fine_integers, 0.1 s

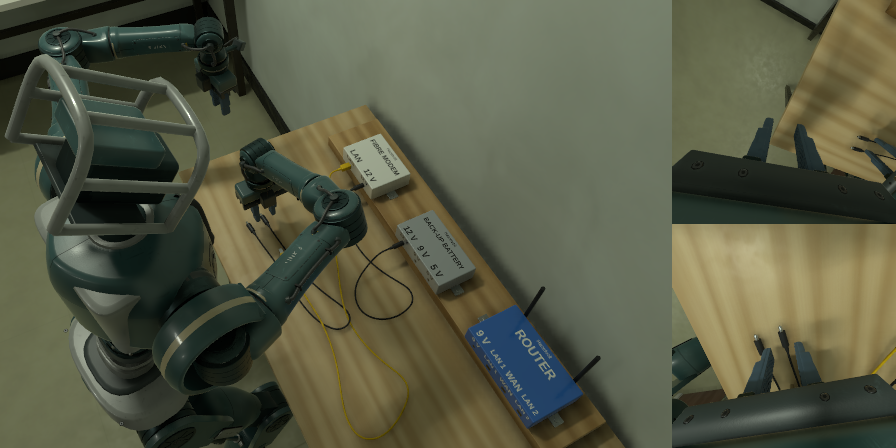R 358 137 845, 0 1 -100, 99 -15 0, 30. L 420 398 960, -1 0 -100, 0 -100 0, 30. Base. Camera -56 -603 2033, 37 42 -83, 78 -63 3
35825,13734,84459,-23803,-20410,-16,2979,41964,39750,95967,-31403,-55,115,3030,0,0,0

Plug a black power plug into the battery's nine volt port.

35833,13718,84119,-23720,-20507,-16,2979,41973,39742,95961,-31404,-59,116,3030,-6,1,1
